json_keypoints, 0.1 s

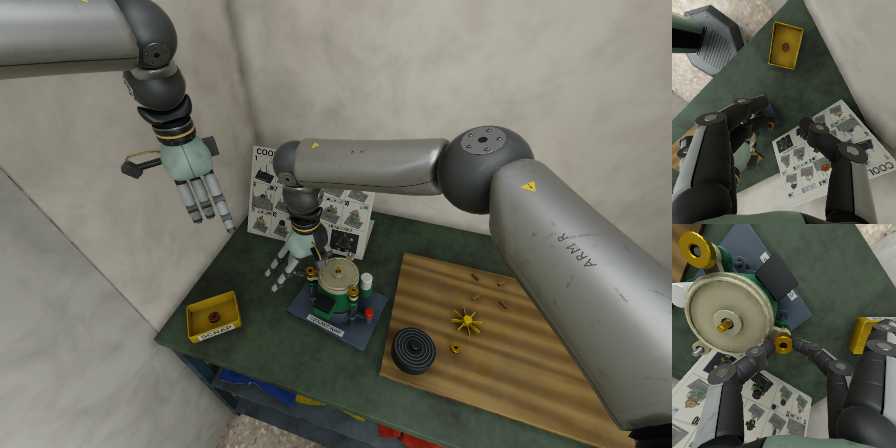R 571 55 1029, -1 1 -100, -45 90 1, 19, tips 0 -19 145, 23 99 133, 0 17 147, -23 99 132. L 588 251 1224, 0 0 -100, 87 49 0, 35, tips 0 27 145, 23 -26 146, 0 -26 146, -23 -103 129. Base. Head -1 45. Camera 138 0 1618, 70 -1 -71, -2 -100 0
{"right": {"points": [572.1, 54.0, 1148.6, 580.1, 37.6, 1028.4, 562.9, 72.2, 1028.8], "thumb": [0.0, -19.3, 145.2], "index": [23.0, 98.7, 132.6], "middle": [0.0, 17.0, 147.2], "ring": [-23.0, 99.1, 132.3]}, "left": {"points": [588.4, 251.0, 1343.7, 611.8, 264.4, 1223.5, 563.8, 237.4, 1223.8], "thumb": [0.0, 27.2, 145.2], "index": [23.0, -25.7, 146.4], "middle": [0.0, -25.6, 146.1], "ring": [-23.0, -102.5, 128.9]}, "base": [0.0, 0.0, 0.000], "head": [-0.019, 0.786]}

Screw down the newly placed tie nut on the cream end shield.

{"right": {"points": [572.2, 54.2, 1146.9, 571.6, 43.3, 1026.8, 572.3, 67.0, 1027.0], "thumb": [0.0, -15.4, 144.5], "index": [23.0, 102.1, 129.2], "middle": [0.0, 11.2, 144.4], "ring": [-23.0, 102.9, 128.5]}, "left": {"points": [588.8, 250.9, 1344.3, 612.3, 264.3, 1224.2, 564.2, 237.3, 1224.5], "thumb": [0.0, 27.0, 145.3], "index": [23.0, -26.1, 146.3], "middle": [0.0, -25.8, 146.0], "ring": [-23.0, -102.6, 128.8]}, "base": [0.1, -0.1, 0.000]}
